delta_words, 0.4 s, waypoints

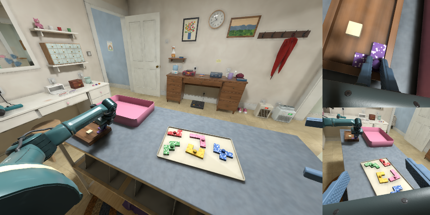R 294 163 145, -65 28 71, 61 -38 70, 110. L -374 443 550, -47 85 21, 42 1 91, 16. Base. Camera 487, 0 48 88, 100 0 0

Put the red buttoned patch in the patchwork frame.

R right 0 L right 1 down 2 tipright 1 open 15 B500500500
